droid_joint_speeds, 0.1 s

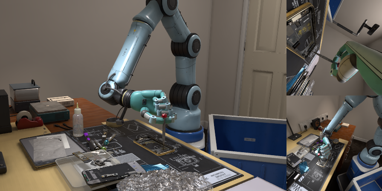R joints -57 4 32 112 -104 -90 -52, 278 513 108, -52 84 -16, -85 -52 1, 0, tips 21 45 128, 22 66 130, 8 53 75, -12 51 66, -26 49 60. Camera 180 1314 361, 21 -96 -21, -98 -21 2

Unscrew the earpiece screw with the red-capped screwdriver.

[0.00, -0.03, -0.02, 0.01, 0.00, -0.01, 0.04, 1.00, 0.000, 0.000, 0.000, 0.000, 0.000, 0.000, 0.000, 0.000, 0.000, 0.000, 0.000, 0.000, 0.000, 0.000, 0.000]
